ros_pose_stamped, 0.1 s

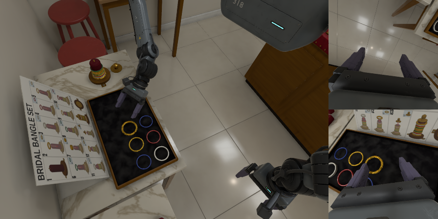R 462 -223 83, 75 14 -65, 19 -98 1, 82. L 376 326 228, 3 -3 -100, -12 -99 3, 94. Base. Camera 643 169 829, -37 -33 -87, -73 68 5
right_pose: {position: {x: 0.4619, y: -0.2231, z: 0.0833}, orientation: {x: -0.903, y: -0.089, z: -0.419, w: 0.038}}
right_gripper: {position: 0.0819}
left_pose: {position: {x: 0.3760, y: 0.3260, z: 0.2280}, orientation: {x: 0.998, y: -0.060, z: 0.015, w: 0.016}}
left_gripper: {position: 0.0940}
base: {forward: 0.0000, left: 0.0000, turn_left: 0.000}

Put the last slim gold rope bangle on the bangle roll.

right_pose: {position: {x: 0.4782, y: -0.1736, z: 0.0754}, orientation: {x: -0.899, y: -0.135, z: -0.413, w: 0.062}}
left_pose: {position: {x: 0.3763, y: 0.3258, z: 0.2279}, orientation: {x: 0.998, y: -0.060, z: 0.016, w: 0.017}}
base: {forward: 0.0001, left: -0.0001, turn_left: 0.000}
